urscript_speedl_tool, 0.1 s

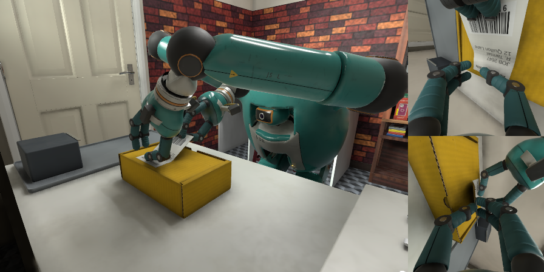R -53 150 498, -64 42 -65, -30 -91 -29, 0, tips 0 -6 145, 12 6 146, -12 7 146. L -125 163 441, -46 77 44, 56 64 -53, 15, tips 0 15 144, 12 -16 147, -12 -16 146. Base. Camera 252, 0 30 96, 100 2 0

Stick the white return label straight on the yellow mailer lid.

speedl(in_tool([0.000, 0.000, 0.000, 0.00, 0.00, 0.00]), a=5) # right
rq_move(255) # right
set_thumb([0.000, 0.000, 0.000]) # right
set_index([0.000, 0.000, 0.000]) # right
set_middle([0.000, 0.000, 0.000]) # right
speedl(in_tool([-0.002, 0.003, 0.003, 0.00, 0.00, 0.00]), a=5) # left
rq_move(222) # left
set_thumb([0.000, 0.000, 0.000]) # left
set_index([0.000, 0.000, 0.000]) # left
set_middle([0.000, 0.000, 0.000]) # left
set_base([0.000, 0.000, 0.00])
